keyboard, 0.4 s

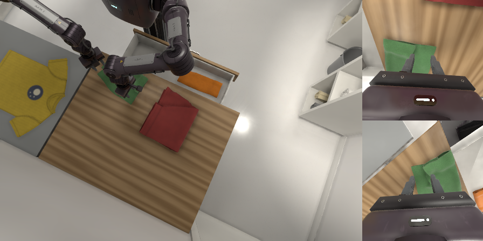R -446 1077 517, 0 100 0, 81 0 58, 42. L -269 1077 369, 0 100 0, -47 0 -88, 42. Base. Camera 2011, 0 98 19, 100 0 0

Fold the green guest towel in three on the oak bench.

R> a3 f6 s6 e13 L> a3 f7 s6 e1
